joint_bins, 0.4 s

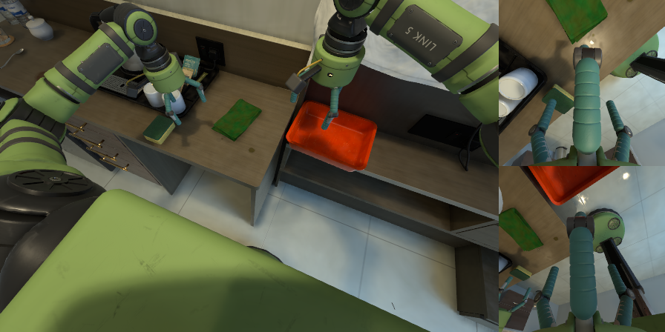R joints 91 7 -78 77 -92 102 -110, 493 23 233, 0 0 -100, 0 -100 0, 102. L joints 34 66 -24 102 80 -99 6, 442 374 138, 6 -16 -99, -29 -95 14, 102. Torso joints 745. Camera 110 27 586, 45 19 -87, 40 -92 0

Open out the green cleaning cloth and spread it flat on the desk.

128 128 128 128 128 128 128 255 162 80 88 96 88 117 87 255 128
